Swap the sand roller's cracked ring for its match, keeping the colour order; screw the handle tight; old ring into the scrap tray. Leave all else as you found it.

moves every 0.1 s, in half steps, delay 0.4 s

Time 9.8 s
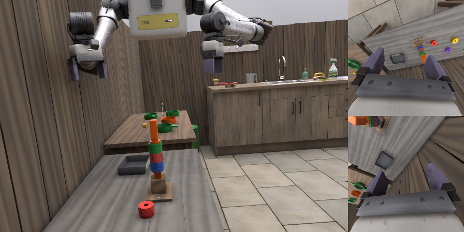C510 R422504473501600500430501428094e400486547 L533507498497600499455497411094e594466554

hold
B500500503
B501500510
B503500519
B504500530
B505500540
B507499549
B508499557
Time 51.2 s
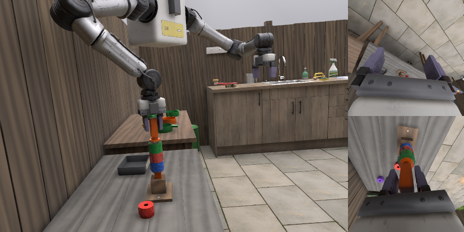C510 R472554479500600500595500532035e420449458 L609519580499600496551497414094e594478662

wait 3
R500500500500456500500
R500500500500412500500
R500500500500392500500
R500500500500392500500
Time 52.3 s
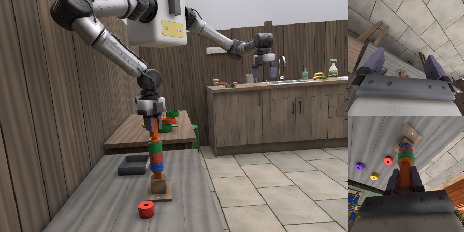C510 R472554479500600500562500579025e420449458 L609519580499600497551497414094e594478662

R500500500500390500500
R500498500500390500500
R500500500500390500500
R500500500500390500500
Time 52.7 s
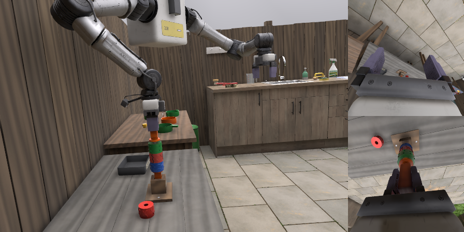C510 R473554479500600500488500599025e421448458 L609519580499600497551498414094e594478662

R500498500500390500500
R499498501500390500500
R499498501500388500500
R500500500500390500500
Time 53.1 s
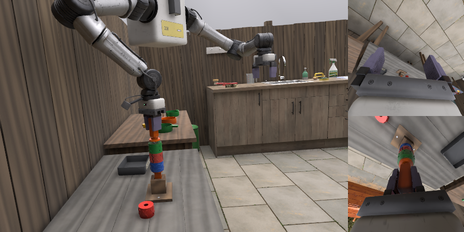C510 R473554479500600500422500562025e422448457 L609519580499600497551497414094e594478662

R500500500500390500500
R499498499500396500500e507492496
R500494500500432500500
R500488500
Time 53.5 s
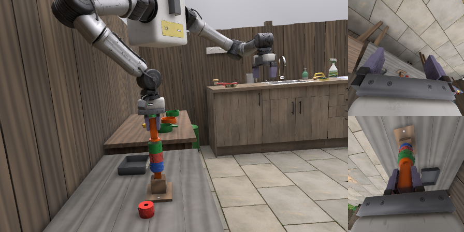C510 R473554479500600500401500489025e422447457 L609519580499600497551497414094e594478662

R499484501
R500482500500500500500
R501484499
R501490499
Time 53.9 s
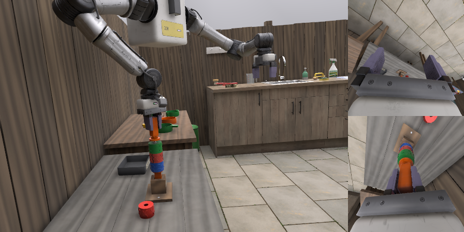C510 R473553479500600500423500436025e423446456 L609519580499600496551497414094e594478662

hold
R500498500
hold
hold
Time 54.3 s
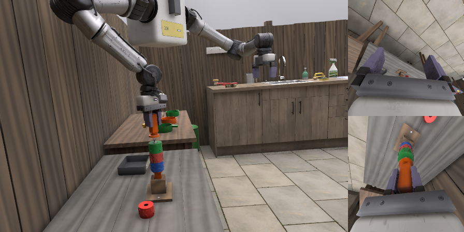C510 R473550479500600500424500435025e422444456 L609519580499600497551497414094e594478662

R500482506
R503466517
R508470544500504500500
R516488570500506500500
R520512593500508500500
R521532597500510500500
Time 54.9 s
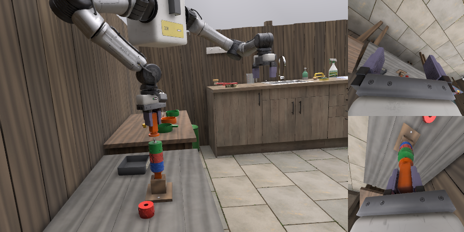C510 R473549479500600500424500436025e421443456 L609519580499600497551497414094e594478662

R518560591501512501500
R516580576501510501500
R513596559501510499500e561590519
R508602546500510500500
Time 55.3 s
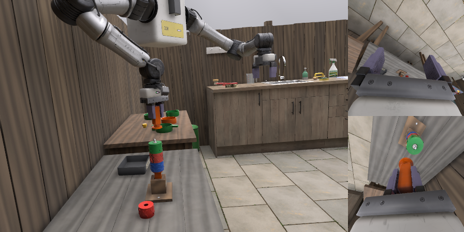C510 R475545492500600500421500438025e424447456 L609519580499600497551498414094e594478662

R507606534500510500500
R505608527500510500500
R502608516500510500500
R502602507500508500500
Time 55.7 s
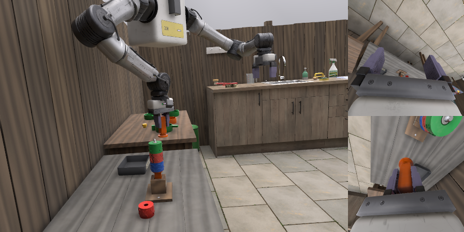C510 R479561508500600500417500445025e437465458 L609519580499600497551498414094e594478662

R501580501500506500500
R500552500499504499500
R499524499
R499508499
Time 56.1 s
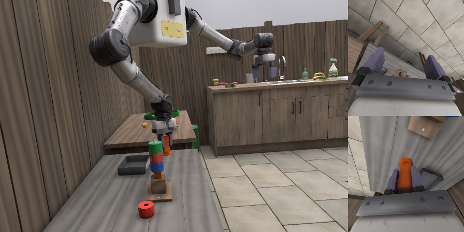C510 R480583514500600500413500451025e445481465 L609519580499600497551498414094e594478662

hold
hold
R500518500
R500538500
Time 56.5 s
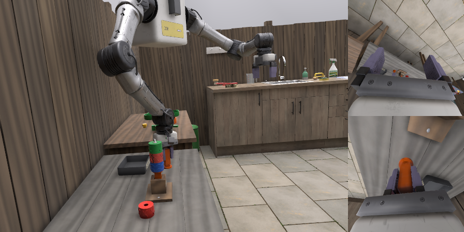C510 R480596514500600500411500454025e448488470 L609519580499600497551498414094e594478662

R501550501
R500548500
R500538500
R499526499
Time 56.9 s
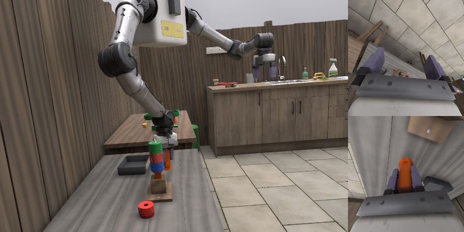C510 R480598514500600500411500454025e448489471 L609519580499600496551497414094e594478662

R500512500
hold
R500502500
hold
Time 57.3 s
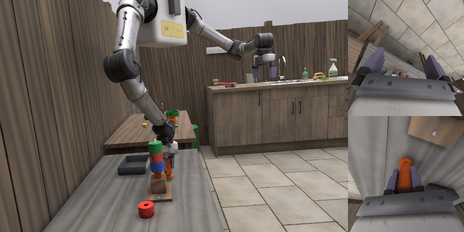C510 R480607514500600500411500454025e451494475 L609519580499600497551498414094e594478662

R500502500500500500531
hold
hold
hold
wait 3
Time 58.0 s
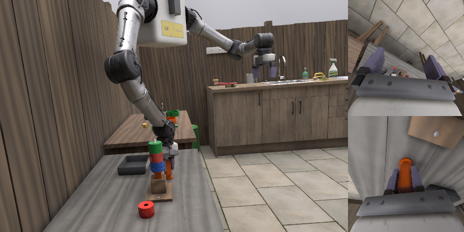C510 R480608514500600500411500454025e451495476 L609519580499600496551497414094e594478662

hold
hold
hold
R500476500
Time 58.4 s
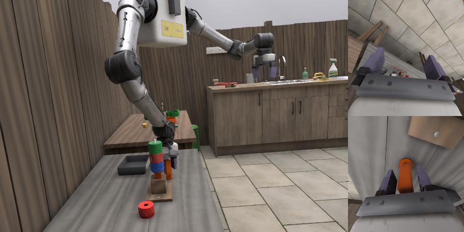C510 R480608514500600500411500454055e451495476 L609519580499600497551498414094e594478662

R500448500
R500418497
R500400497500502500524
R500390492496506499500e472436454
R497392483491510497500
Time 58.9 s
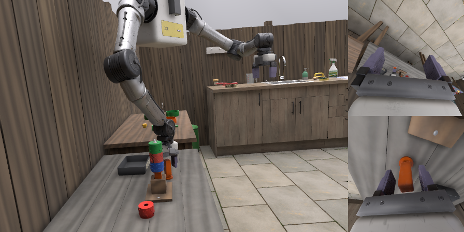C510 R480605514500600500411500454056e451495475 L609519580499600497551498414094e594478662

R495396470483516495500
R493402461476524494500
R492408454471528492500
R491416448470528494500
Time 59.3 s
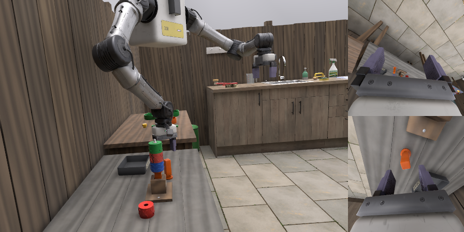C510 R480587513500600499411500455056e445484467 L609519580499600496551497414094e594478662

R488434437470528494500
R485454423469528492500
R480478410470528491500
R479494409473526494500
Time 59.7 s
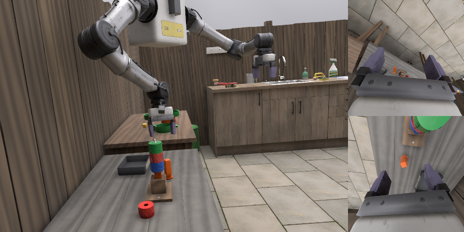C510 R478565505503598481404498471080e437473462 L609519580499600496551497414094e594478662

R482502428480518495500
R490504455487512496500
R494504478
R498502487496504499500
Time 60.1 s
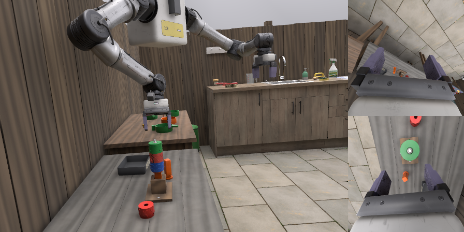C510 R475557489502592460400498491080e430466460 L609519580499600496551497414094e594478662

R498500493
R500500497
hold
hold
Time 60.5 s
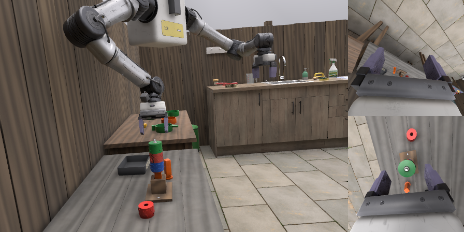C510 R473557480500588453400500499080e428463459 L609519580499600497551497414094e594478662

hold
R500520500
R503540500500500500487
R501558501e526536508
R501560501
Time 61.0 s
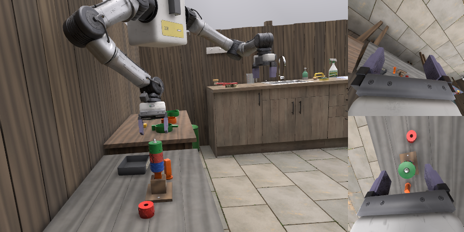C510 R472557479500588452400500500080e428463459 L609519580499600497551497414094e594478662

R500552500
R500536500
R500520500
hold
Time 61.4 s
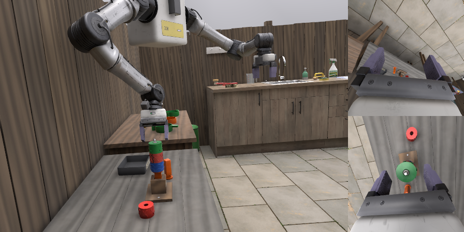C510 R473566480500588452400500500073e430467460 L609519580499600497551498414094e594478662

hold
R497498500500500500460
R499500499500500500460
R500500500500500500460
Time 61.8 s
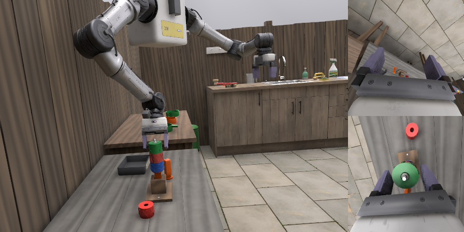C510 R473573479500588452400500500067e433472462 L609519580499600497551497414094e594478662

hold
hold
hold
R500500500500500500460
R500500500500500500460
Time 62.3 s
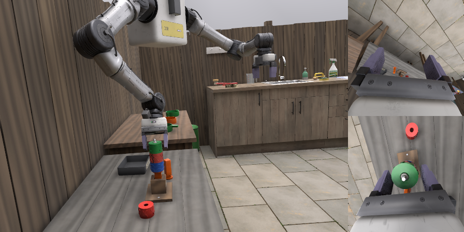C510 R473573479500588452400500500067e433472462 L609519580499600497551497414094e594478662

R500500500500500500490
R500500500500500500490
R500500500500500500490
hold
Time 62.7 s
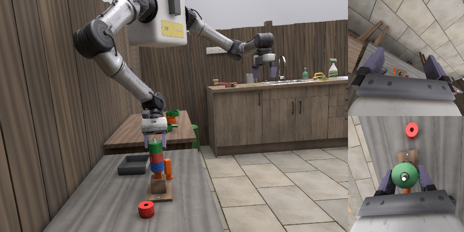C510 R473573480500588452400500500053e433472462 L609519580499600497551497414094e594478662

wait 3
R500476500
R500452500
R499428499
R493420499
R479432499500502500500
R455458499499504501500
R428494501500506500500
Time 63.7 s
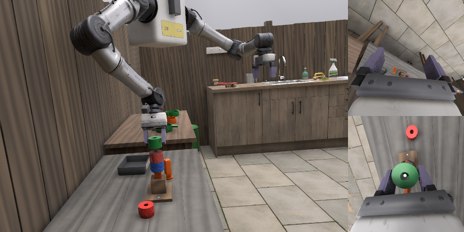C510 R473568480500588452400500500053e432469461 L609519580499600497551497414094e594478662

R410526503500508500500
R414562501500510500500
R431586501500510500500
R455602501500510500500e522560518
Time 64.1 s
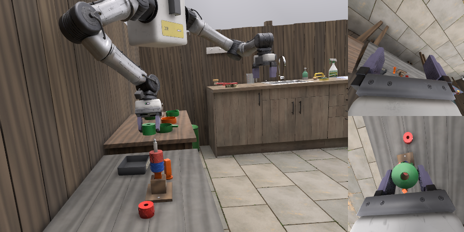C510 R468555479499588452400500501053e425460459 L609519580499600496551497414094e594478662

R468606502500508500500
R477610501500508500500
R480612501501508501500
R487608502501508501500
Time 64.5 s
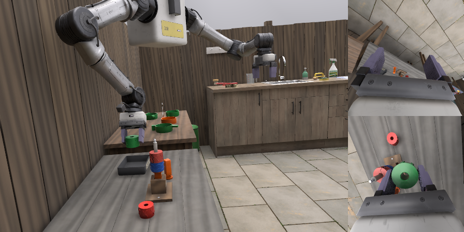C510 R450568480496588452400500508053e421462461 L609519580499600497551498414094e594478662

R493600502500508500500
R496578502500508500500
R497552500
R499524499
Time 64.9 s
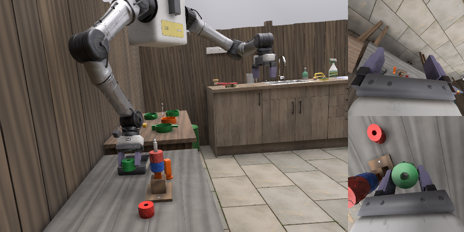C510 R446591480493588453401500514053e427477467 L609519580499600497551498414094e594478662

R501508499
hold
hold
R500514500
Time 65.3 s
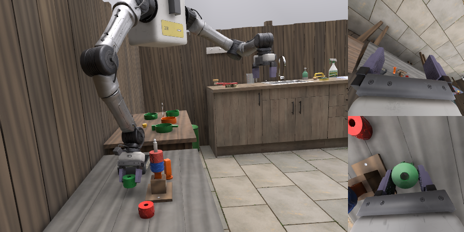C510 R445606480491588453402500518053e432489475 L609519580499600497551498414094e594478662

R500528500e517522514
R500538503
R501536501
R500530500
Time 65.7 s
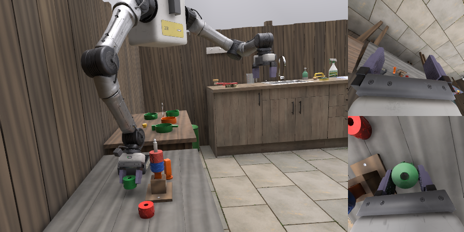C510 R445606480491588453402500518053e432490475 L609519580499600497551497414094e594478662

R500522500
hold
hold
hold
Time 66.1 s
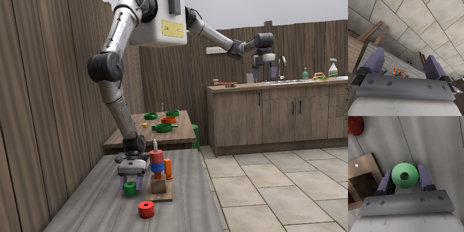C510 R445614480491588453402500518053e435495479 L609519580499600497551498414094e594478662

R500500500
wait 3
R500500500500500500517
hold
hold
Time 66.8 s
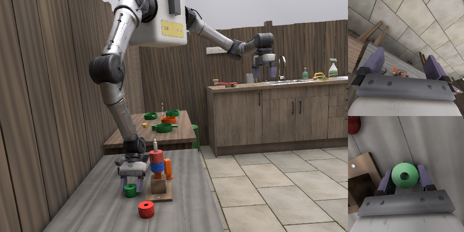C510 R445615480491588453402500518053e436497481 L609519580499600497551497414094e594478662

hold
hold
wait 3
R500480500
R500456500
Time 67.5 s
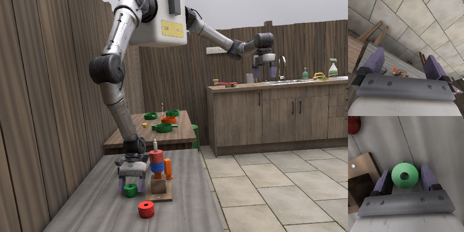C510 R445615480491588453402500518070e436497481 L609519580499600497551497414094e594478662

R500424497
R503402497500500500510
R510390498500496500500
R514390500497492500500
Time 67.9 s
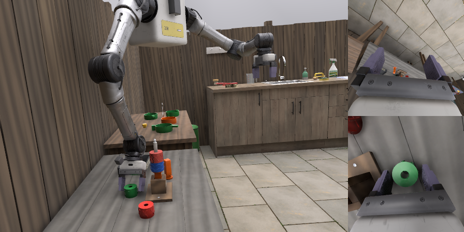C510 R445614480491588453402500518070e436496480 L609519580499600497551498414094e594478662

R520390499497490500500
R521390498497490500500e479426464
R523390496499490499500
R525394499499490499500
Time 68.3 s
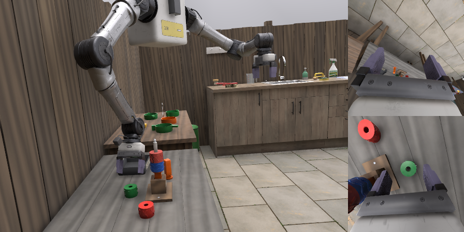C510 R446593480492588453401500516079e429482470 L609519580499600496551497414094e594478662

R538406500499490501500
R557426498497490500500
R581454496497490500500
R590484497497490500500
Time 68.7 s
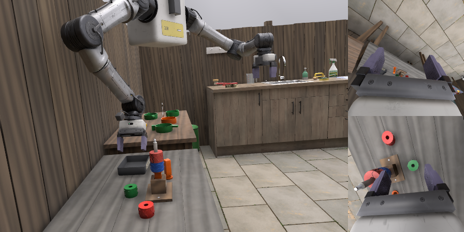C510 R451570480496587451400500510080e424467463 L609519580499600496551497414094e594478662

R581516499
R554542501500496500500
R524562501
R508574500500498500488e532546513
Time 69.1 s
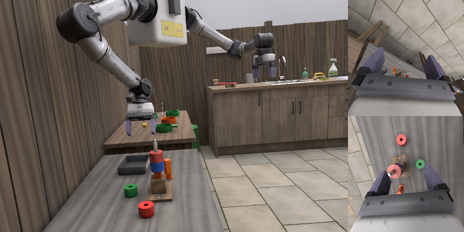C510 R460558480498586450400500504080e423459460 L609519580499600496551497414094e594478662

R500578500
R501572501
R499556501
R500538500
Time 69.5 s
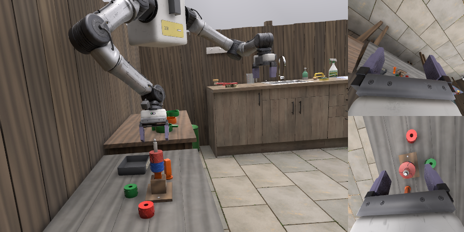C510 R473565479500586449400500500080e431468461 L609519580499600497551497414094e594478662

R499518499
hold
hold
R500500500500500500460
